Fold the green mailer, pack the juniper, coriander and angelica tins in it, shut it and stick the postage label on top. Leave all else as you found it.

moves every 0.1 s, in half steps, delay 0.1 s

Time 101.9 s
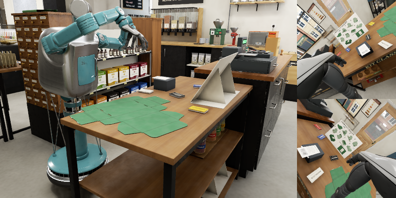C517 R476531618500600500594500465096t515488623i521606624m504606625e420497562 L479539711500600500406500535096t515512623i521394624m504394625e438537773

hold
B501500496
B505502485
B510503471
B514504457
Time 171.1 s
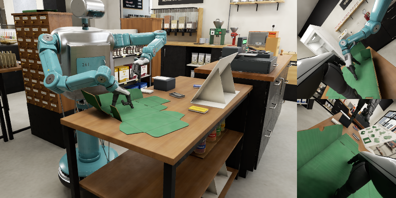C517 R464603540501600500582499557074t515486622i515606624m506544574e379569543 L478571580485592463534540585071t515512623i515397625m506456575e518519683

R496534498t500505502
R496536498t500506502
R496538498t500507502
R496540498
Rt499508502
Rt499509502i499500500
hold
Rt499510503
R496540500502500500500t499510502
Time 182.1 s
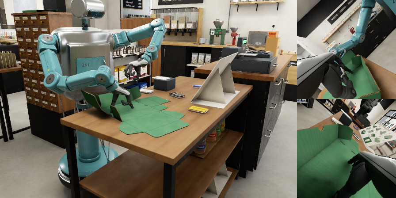C517 R464603540500600499582500557074t515486622i515607623m506544574e380569543 L472572577475592469560540569026t516482606i516425608m506456574e515501665

L506506494
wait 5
Ri499505497
hold
hold
Ri500505497
Rt497508501i500505497
Ri500505497
Ri500505497
Ri500505497
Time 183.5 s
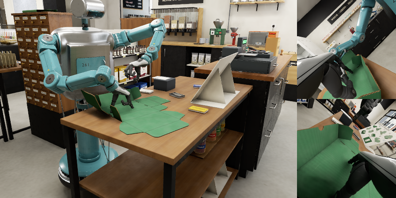C517 R463603540500600499582501557074t515486621i515608623m506544574e380569543 L472572576475592469560540569026t516482606i516425608m506456574e515502665

hold
hold
hold
hold
hold
hold
Ri500504497
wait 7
Ri499504498
hold
hold
hold
hold
Ri500503498
Ri500503498
Ri500503498
hold
hold
hold
hold
Ri500504498
L510504492502496498500
L538510485508484494500
L568518475512474488500
L582522471512468484500
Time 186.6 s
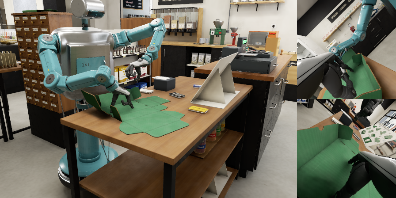C517 R463603540500600499582500557074t515486621i515607623m506544574e380569543 L475573575478593470558537573026t516482606i516425608m506456574e514500664

L584522471512466484500
L580522473512466484500e490486480
L578524471512468486500e496500482
L581532467514468488500e496508470
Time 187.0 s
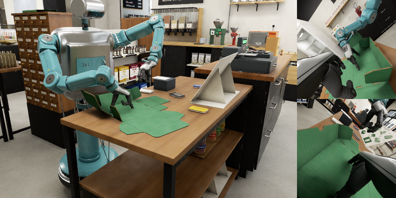C517 R463603540500600499582500557074t515486621i515607623m506544574e380569543 L492577571495597476542524587027t516482606i516425608m506456574e512496660

L583540461514468490500e495514456
L585552457514468492500e493524442
L583562455514470494500e491534434
L571570457512476496500
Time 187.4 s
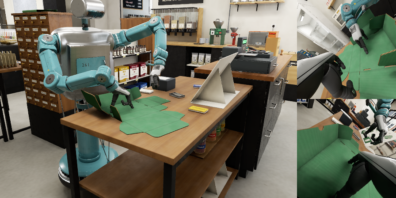C517 R463603540500600499582501557074t515486621i515608623m506544574e380569543 L509584564506599485523513596027t516482606i516425608m506456574e511499652

L555574463508482498500
L536576471504488498500
Rt497508502 L518576476
L504558482
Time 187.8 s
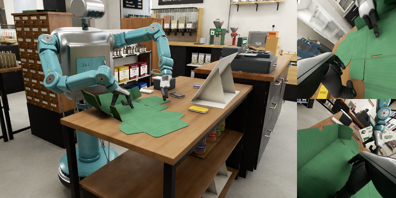C517 R463603540500600499582501557074t515486621i515608623m506544574e380569543 L520598557509599492510507599027t516482606i516425608m506456574e510510641

L498536488
L494516490500500500500
L494508492
L494506492
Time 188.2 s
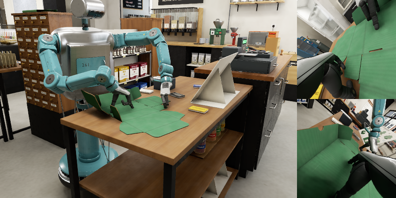C517 R464603540500600499582500557075t515485621i515607623m506544574e380569543 L520606554510599492509507599026t516482606i516425607m506456574e509517637

L494506492
Ri500505497 L496504492t501500500
L496500492i500499500
L498494492
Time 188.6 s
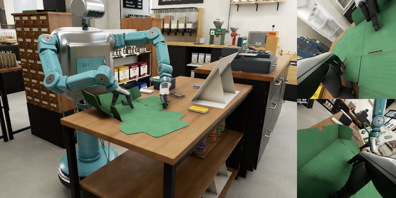C517 R464603540500600499582500557075t515485622i515607623m506544574e380569543 L519606554510599492509507599027t515482606i516425607m506456574e509516636

L498486492t504499500
L494478490
Ri500505497 L492474488
Ri500505497 L488472486t504498499
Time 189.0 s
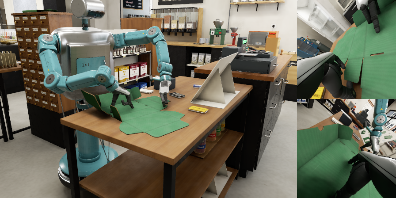C517 R464603540500600499582500557075t515485622i515607623m506544574e380569543 L519603553510599492510507599028t515483607i516424607m506456574e508514636

Ri500505497 L484470482
Ri500506497 L480470478t504497499
L476474476t505497499
Ri500506497 L472480472t505497499
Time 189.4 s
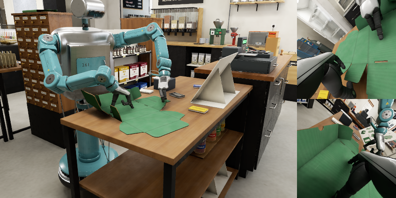C517 R464603540500600499582500557075t515485622i515607623m506544574e379569543 L517597552510599492510507599028t515483607i516424607m506456574e507508635

Ri500506497 L472484472
Rt498508501i500506497 L492492488t505497499e498494500
L518502510e516506520
L538528527e528526530
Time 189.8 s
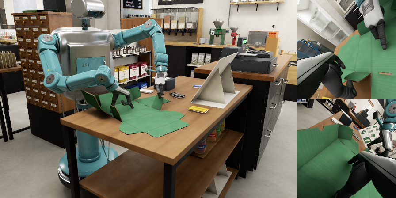C517 R463603540500600499583500556074t515486622i515608623m506544574e380570543 L513590548510599493510506599026t517481606i516424607m506456574e504504634

L542550529t499500500
L534570523t497501501
Ri500504497 L522572510
L504554498t498501501
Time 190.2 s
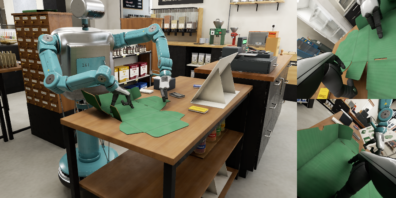C517 R463603540500600499582501557074t515486621i515608623m506544574e380569543 L519597554510599493509507599025t519480606i516424607m506456574e510512639

L492532490t499501500
Ri500504497 L482514482
Ri500504498 L478506478502500502500
L480494478500502512500i500500501
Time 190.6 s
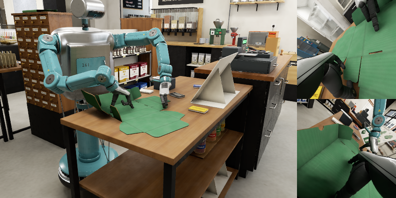C517 R463603540500600499582501557075t515486621i515608623m506544574e380570543 L519606554510599492509507599027t515482607i516425607m506456574e509517637

L482482480498502522500
L480464480494502520500t507497498
Rt497509502 L468448471490502512500t508496498
L453444461484504506500t509496498
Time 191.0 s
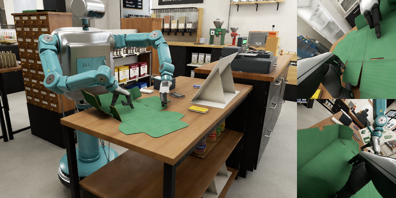C517 R464603539500600499583500556075t516485621i515607623m506544574e379570543 L517603552501600492510508599029t510484608i516425608m506456574e511520640

L441454453482506504500t509496498
Ri502505497 L433476449482508506500t510496498
L441490447480508504500t508498499
Rt497510502i502505497 L451498457478508504500
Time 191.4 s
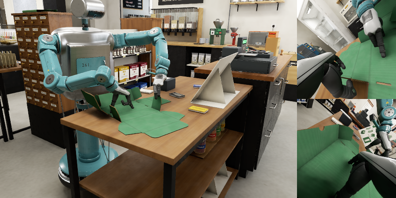C517 R463603539500600499583500556075t515485621i514607623m506544574e379570543 L506591543497598479514521597025t518480605i516425608m506456574e510516639

R498540502i502505498 L455510461478510506500t503500500
L461524467480510506500t500501501
Rt497509502i503505498 L468532473484508504500
L478534480492508502500t498502501
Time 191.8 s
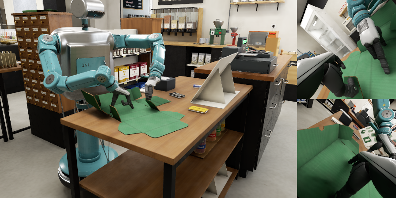C517 R463603539500600499583501556075t516485621i515608623m506544574e379570543 L496592535492593465520536591024t522479605i516425608m506456574e510526638

L488530486t498502501
L506502498506500500500t497502501
Ri503505498 L520470510512496498500t496501501
L532450517516494496500
